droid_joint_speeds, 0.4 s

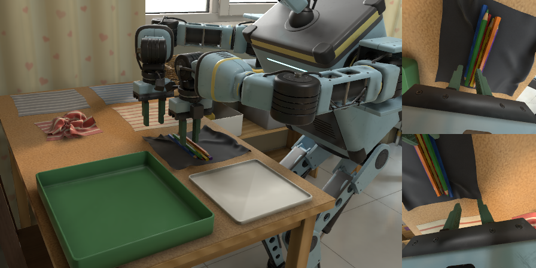R joints 128 37 -92 100 92 -89 -26, 537 -166 58, 1 2 -100, 100 -2 1, 38. L joints 123 9 -88 90 88 -92 -10, 495 -26 45, 0 1 -100, -100 2 0, 29. Torso joints 279. Base. Camera 1028 847 506, -50 -77 -40, -85 53 5

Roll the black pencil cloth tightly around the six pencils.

[-0.07, -0.29, 0.00, -0.17, -0.06, 0.03, 0.12, 0.66, -0.01, 0.09, 0.02, -0.19, -0.02, -0.01, -0.28, 0.69, 0.000, 0.000, 0.000, 0.000]
